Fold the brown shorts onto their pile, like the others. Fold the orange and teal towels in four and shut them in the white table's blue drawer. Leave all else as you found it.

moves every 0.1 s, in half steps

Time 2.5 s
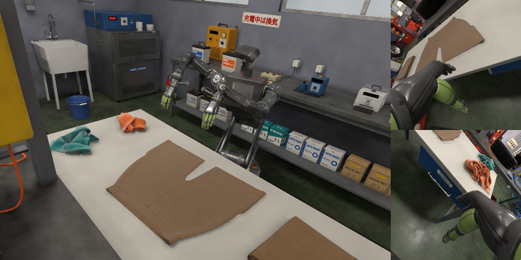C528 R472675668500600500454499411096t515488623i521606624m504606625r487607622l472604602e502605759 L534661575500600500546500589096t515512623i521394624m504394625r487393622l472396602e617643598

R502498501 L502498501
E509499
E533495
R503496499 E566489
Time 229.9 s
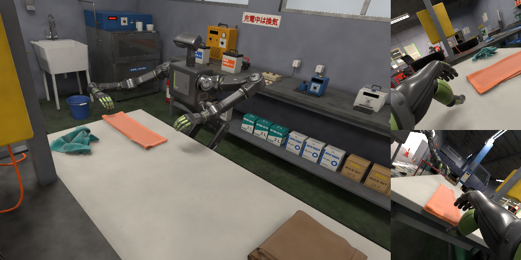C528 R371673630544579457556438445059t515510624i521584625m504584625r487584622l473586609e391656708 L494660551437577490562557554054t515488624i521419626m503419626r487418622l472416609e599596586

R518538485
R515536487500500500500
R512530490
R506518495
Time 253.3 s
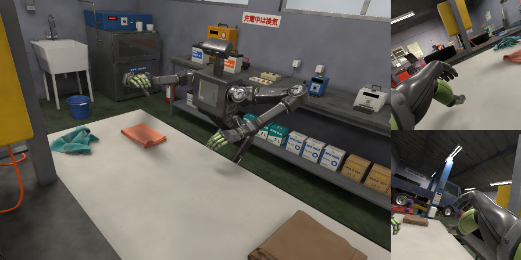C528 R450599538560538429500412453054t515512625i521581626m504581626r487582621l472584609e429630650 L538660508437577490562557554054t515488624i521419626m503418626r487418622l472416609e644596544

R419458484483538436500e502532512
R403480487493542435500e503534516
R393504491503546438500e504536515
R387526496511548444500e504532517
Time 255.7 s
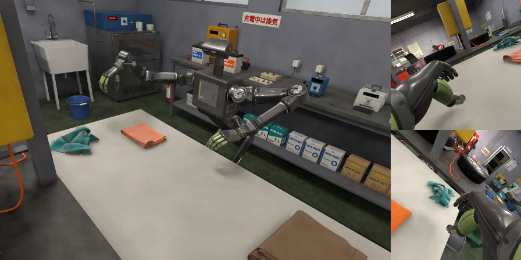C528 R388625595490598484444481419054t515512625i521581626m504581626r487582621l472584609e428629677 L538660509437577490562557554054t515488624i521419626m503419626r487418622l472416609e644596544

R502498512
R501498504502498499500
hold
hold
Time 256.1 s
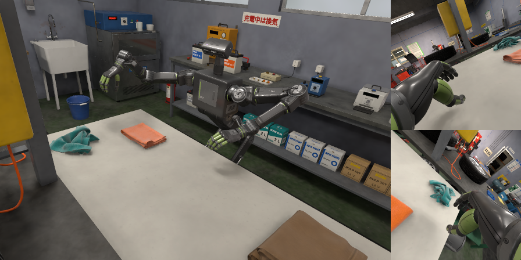C528 R388625596491598485445483418054t515512625i521581626m504581626r487582621l472584609e428629677 L538660508437577490562557554054t515488624i521419626m503418626r487418622l472416609e644596544

hold
hold
hold
R500500500
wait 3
L485474504500506497500t500503500i500497500m501498500r500497500l501498500e504504505
L468450506502512493500t500505500i500495500m501496500r500495500e505504503
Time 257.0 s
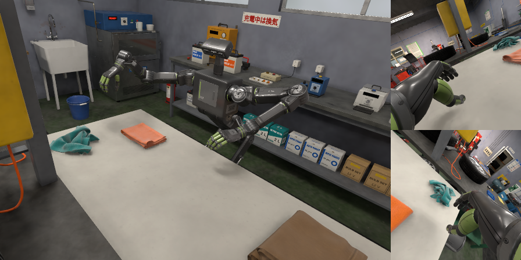C528 R388625595491598485445483418054t515512625i521581626m504581626r487582621l472584609e428629677 L537658509438578491563557553056t515488625i521418626m504418626r487417622l472415609e644596544

L462440508504514492500t500504500i500496500m500496500l501498500e499496498
L464440510504514492500t500504500i500496500m500495500r500496500l500495499e486480493
L462440511502514493500m500497500e479466491
L464444510502512493500
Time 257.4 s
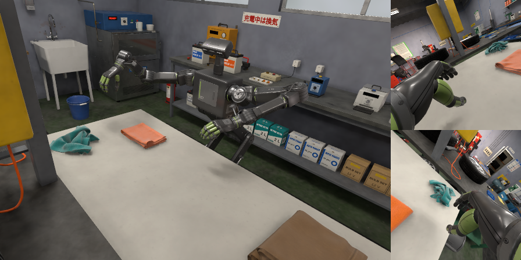C528 R388625595491598485445483418054t515512625i521581626m504581626r487582621l472584609e428629677 L529646511442582499572551547066t515493625i521412626m504412626r487412622l473410609e641592543

L477466506502508496500l500500501
L493486504
Ll500501500
hold
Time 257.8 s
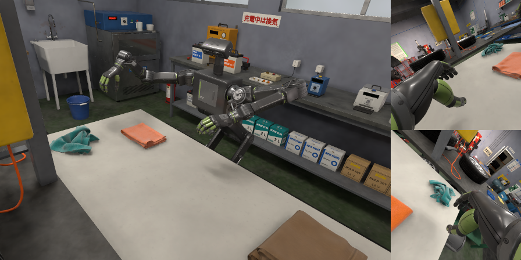C528 R388625595491598485445483418054t515512625i521581626m504581626r487582621l472584609e428629677 L526641511444583502575549545067t515494625i521412626m504412626r487412622l473412609e639589542

hold
hold
Ll499496499
L501498504
hold
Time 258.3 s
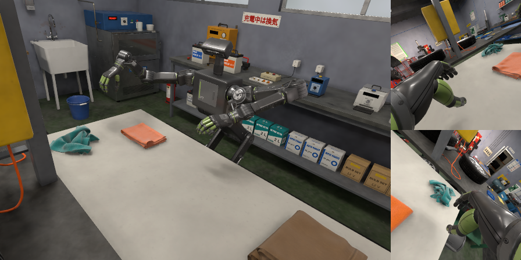C528 R388625595491598485445483418054t515512625i521581626m504581626r487582621l472584609e428629677 L526641512444583502574550545067t515494625i521412626m504412626r487412622l473411609e639589542

hold
hold
hold
L499498498500500503500
L496496498500500506500
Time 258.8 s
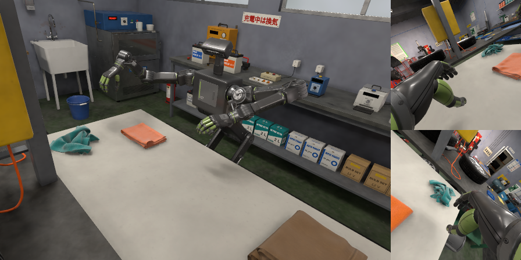C528 R388625596491598485445483418054t515512625i521581626m504581626r487582621l472584609e428629677 L526641512443582502574551545067t515494625i521412626m504412626r487412622l473410609e639589542

L493494495501498507500
L489494493503498510500
L484494493503498513500
L481492490502498514500e500546479
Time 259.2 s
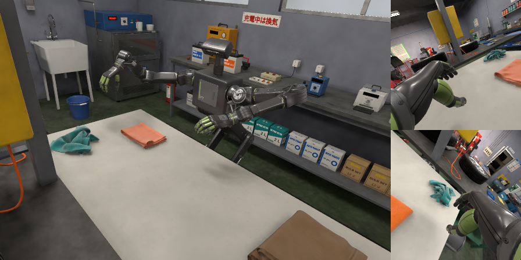C528 R388625596491598485445483418054t515512625i521581626m504581626r487582621l472584609e428629677 L522640510436577503569556547067t515494625i521412626m504412626r487412622l473410609e640594540

L477492488501498517500
L471492488503498519500
L467496489505496519500
L463498490505496519500e483570467
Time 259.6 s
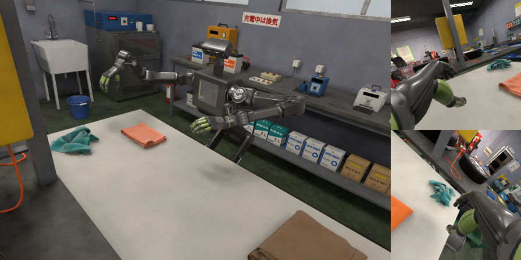C528 R388625595491598485445483418054t515512625i521581626m504581626r487582621l472584609e428629677 L515639507426567503559563550067t515494625i521412626m504412626r487412622l473410609e638607534

L457500492507498518500e476578465
L449500496508498516500
L443504501507498515500e455580462
L434508508507500512500e445576463
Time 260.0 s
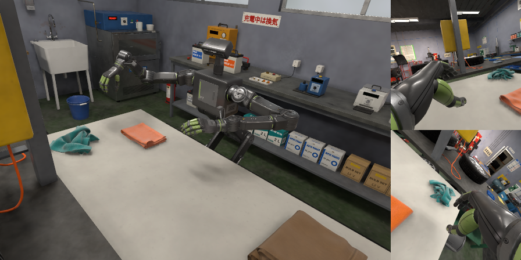C528 R388625595491598485445483418054t515512625i521581626m504581626r487582621l472584609e428629677 L503640507418558506551566554067t515494625i521412626m504412626r487412622l473410609e632624526

L425508519509504508500e435574463
L420510533509508505500e425570466
L415512545508512504500e417564470
L410510560507516499500e407558473
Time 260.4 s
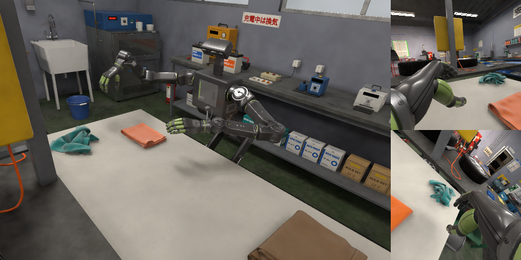C528 R388625595491598485445483418054t515512625i521581626m504581626r487582621l472584609e428629677 L484642515418554517553564555067t515494625i521412626m504412626r487412622l473410609e615639518

L407508578505520496500e397548477
L407506594502526493500e389542483
L410502601497528490500e386532489
L416498562490518485500e390516493
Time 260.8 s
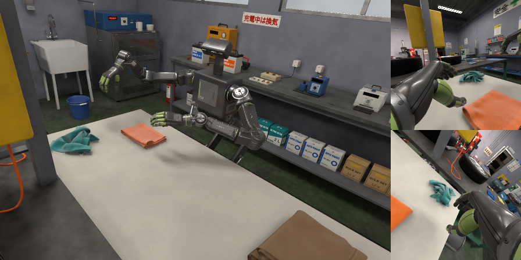C528 R388625596491598485445483418054t515512625i521581626m504581626r487582621l472584609e428629677 L463644536426560532567560544067t515494625i521412626m504412626r487412622l473410609e591649514

L422494513484508477500e395498496
L431490498481510471500e399484498
L442488512480518470500e403476503
L452488530479524468500e407472507
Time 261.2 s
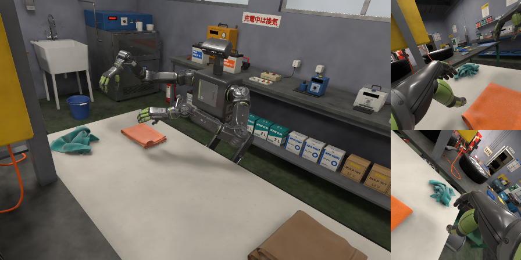C528 R388625595491599485445483418054t515512625i521581626m504581626r487582621l472584609e428629677 L449643538445578529583549527067t515494625i521412626m504412626r487412622l473410609e569646514

L467492538474530469500e417466510
L484504534469534469500e431466511
R503496500 L498510528467534470500e441468513
L503508529470536473500e445468515
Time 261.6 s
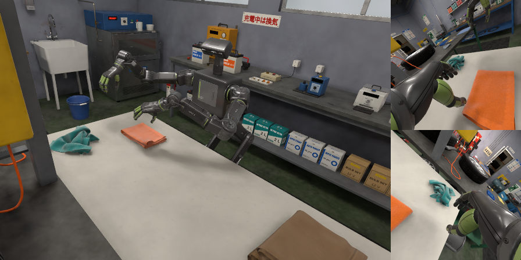C528 R388625596491598485445483418054t515512625i521581626m504581626r487582621l472584609e428629677 L446645545472594520595530495067t515494625i521412626m504412626r487412622l473410609e553639516

L509502529472538476500e452466514
L512498529476538478500e458468515
L513494528479536481500e459470516
L515492524483534486500
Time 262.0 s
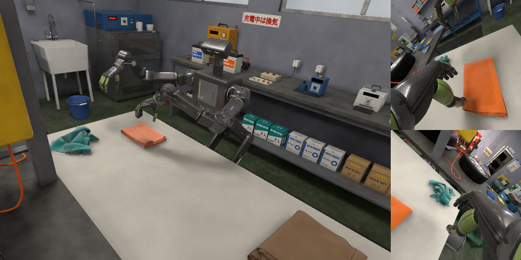C528 R388625596491598485445483418054t515512625i521581626m504581626r487582621l472584609e428629677 L449645551491599508593511464067t515494625i521412626m504412626r487412622l473410609e543632520

L514492520487532487500
L511492517489526491500
L512492514492520494500
L509494511495516494500
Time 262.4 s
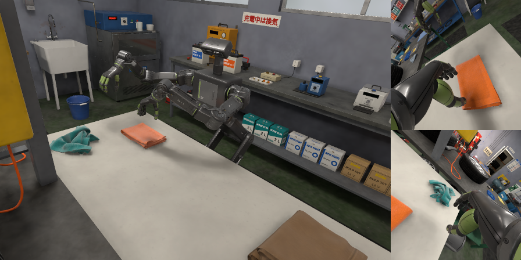C528 R388625596491598485445483418054t515512625i521581626m504581626r487582621l472584609e428629677 L452644554499600501585502447067t515494625i521412626m504412626r487412622l473410609e538628522

L507494505496510495500
hold
hold
L503498500
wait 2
L506498500
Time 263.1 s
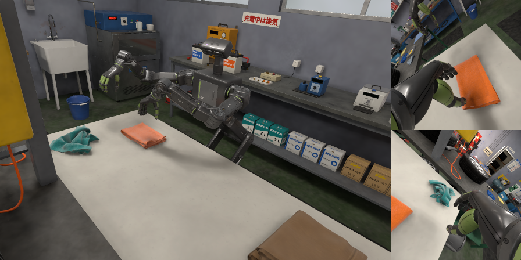C528 R388625596491598485445483418054t515512625i521581626m504581626r487582621l472584609e428629677 L452644554501600500583500444067t515494625i521412626m504412626r487412622l473410609e537627523

hold
hold
hold
L494502505t500502500i500498500m500498500r500498500l500499500
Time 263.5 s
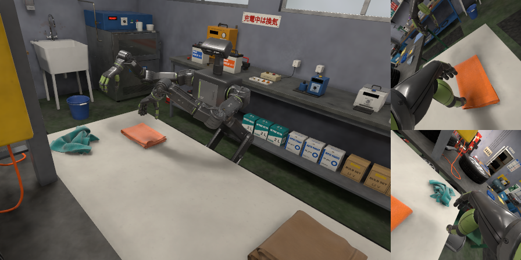C528 R388625596491598485445483418054t515512625i521581626m504581626r487582621l472584609e428629677 L452644554500600500583500444067t515494625i521412626m504412626r487411622l473410609e537627523

L485508513500502500500t500504500i500496500m500495500r500496500l500496499
L478516521500506500500t500504500m500496500
L474522522501506502500t500506500i500495500m500494500r500494500l500495498
L472528523500506503500i500496500m500496500
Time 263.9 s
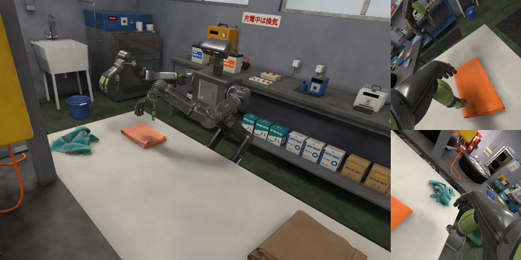C528 R387625596491598485445483418054t515512625i521581626m504581626r487582621l472584609e428629677 L446648559500600500581500441080t515500625i521406626m504406626r487405622l472404607e533628526

L475534523498506501500t500506500i500494500m500494500r500494500l500496498
L478540521500508500500
L483544517500508500500t500504500i500496500m500496500r500496500l500496498
L488548510500506503500
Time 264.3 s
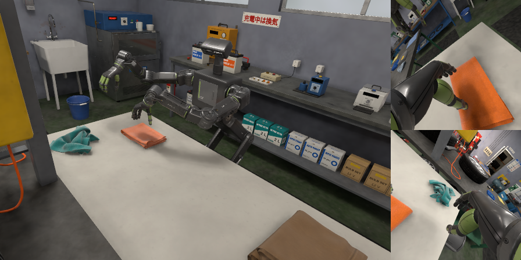C528 R388625596491598485445483418054t515512625i521581626m504581626r487582621l472584609e428629677 L441658563500600500577500437091t515506625i521400626m504400626r487400622l473402606e529632530

L494550505501506502500t500502500i500498500m500497500r500497499l499495498
L498552504
L498552504500504500500t500501500i500499500
L501546502498504501500
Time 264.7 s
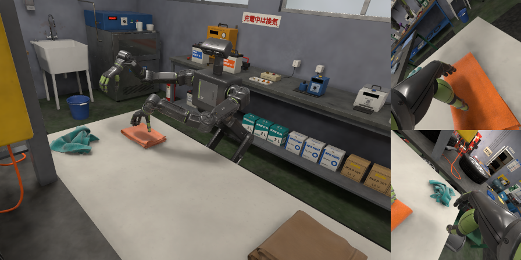C528 R388625596491598485445483418054t515512625i521581626m504581626r487582621l472584609e428629677 L440670564500600500575500434095t515508624i521398625m504398626r487398621l472399604e528638532

L501534502
L503518500
hold
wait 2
L503498500
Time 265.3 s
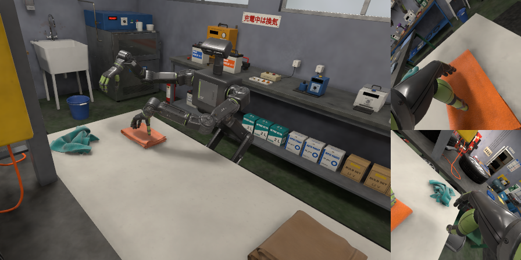C528 R388625596491598485445483418054t515512625i521581626m504581626r487582621l472584609e428629677 L440674564500600500575500434095t515508624i521398626m504398626r487397621l472398604e529641533

L503500500
L503502500
L503502500
L503502500
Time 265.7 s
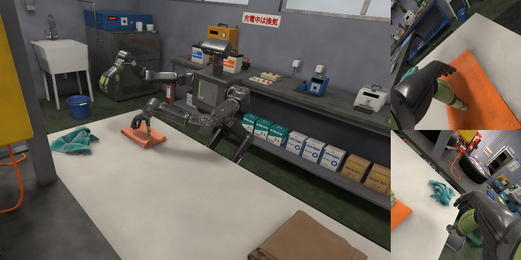C528 R388625596491598485445483418054t515512625i521581626m504581626r487582621l472584609e428629677 L440674564500600500575500434095t515508624i521398626m504398626r487397621l472398604e529642533

L503502500
L503502500
L503504500
hold
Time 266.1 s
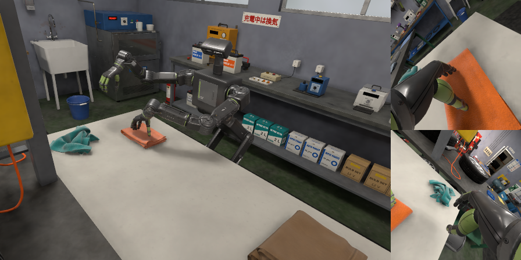C528 R388625596491598485445483418054t515512625i521581626m504581626r487582621l472584609e428629677 L440676564500600500575500434095t515508624i521398626m504398626r487397621l472398604e529642533

L503502500
L503502500
L503502500
L503502500
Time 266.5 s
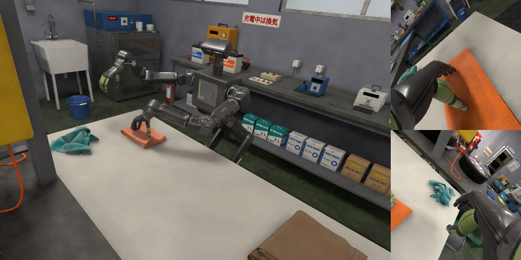C528 R388625596491598485445483418054t515512625i521581626m504581626r487582621l472584609e428629677 L440676564500600500575500434095t515508624i521398626m504398626r487397621l472398604e529643533

L503502500
L503502500
L503502500
L503502500
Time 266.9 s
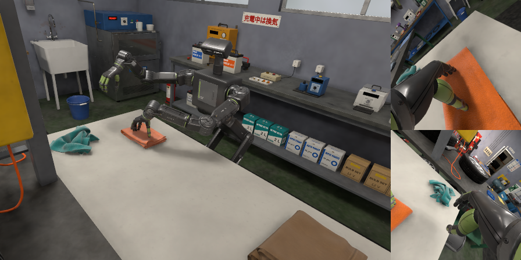C528 R388625596491598485445483418054t515512625i521581626m504581626r487582621l472584609e428629677 L440677564500600500575500434095t515508624i521398626m504398626r487397621l472398604e529643533

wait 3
L503498500
L503500500
L503502500
L503504500
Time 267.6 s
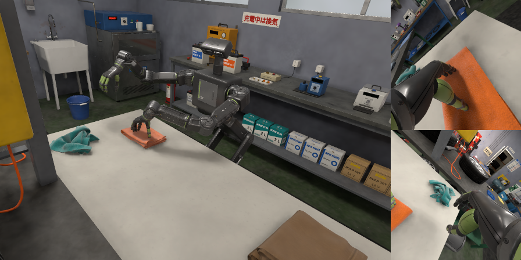C528 R388625596491598485445483418054t515512625i521581626m504581626r487582621l472584609e428629677 L440678564499600500575500434095t514508624i521398626m504398626r487397621l472398604e530644533

hold
L503502500t501501500
L503504500
hold
